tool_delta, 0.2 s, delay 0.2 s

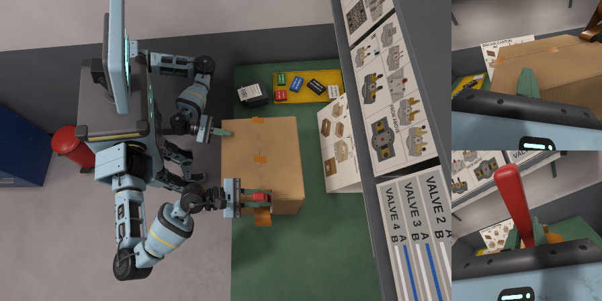R 6 817 202, 98 18 1, -3 18 -98, 22. L -124 1014 521, 97 9 -22, -23 35 -91, 0. Base. Camera 2171, -12 91 40, 99 13 0

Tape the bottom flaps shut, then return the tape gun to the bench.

R495455502497500484478 L496502500499499501500 B500500500
